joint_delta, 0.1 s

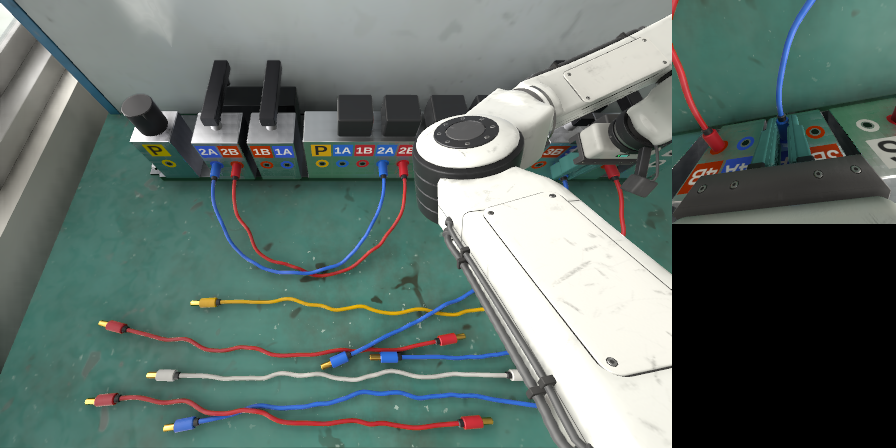R joints -17 65 81 85 -56 -92 -65, 807 -250 81, 15 0 -99, 1 100 0, 15. Torso joints 586. Base. Head 0 67. Camera 499 195 542, 39 0 -92, 0 -100 0

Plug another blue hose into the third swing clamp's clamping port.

R498497495499497500505512 B501500500
